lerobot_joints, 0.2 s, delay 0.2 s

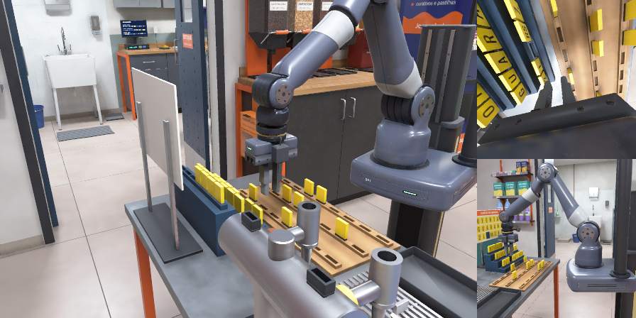R joints 12 40 85 0 55 -87, 520 -100 915, 0 0 -100, -97 26 0, 20. Torso joints 501. Base. Camera 1112 414 1281, -65 -68 -35, -72 69 -1
{"j1.pos": 12.2, "j2.pos": 40.0, "j3.pos": 84.7, "j4.pos": -0.2, "j5.pos": 55.1, "j6.pos": -87.2, "grip.pos": 18, "t1.pos": 501.4, "forward.pos": 0.0, "left.pos": 0.0, "turn_left.pos": 0.0}

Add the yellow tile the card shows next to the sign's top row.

{"j1.pos": 8.9, "j2.pos": 39.9, "j3.pos": 91.8, "j4.pos": 0.0, "j5.pos": 48.3, "j6.pos": -84.1, "grip.pos": 18, "t1.pos": 501.4, "forward.pos": 0.1, "left.pos": -0.1, "turn_left.pos": 0.0}
